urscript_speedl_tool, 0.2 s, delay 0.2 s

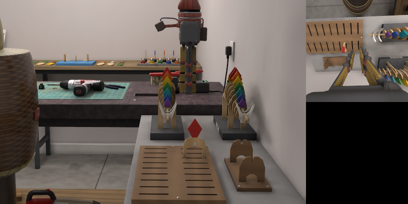R 98 198 1244, 0 100 1, 1 -1 100, 18. Camera 382, 0 19 98, 100 0 0

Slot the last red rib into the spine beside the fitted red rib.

speedl(in_tool([-0.024, -0.107, 0.090, -0.01, 0.00, 0.00]), a=5)
rq_move(220)
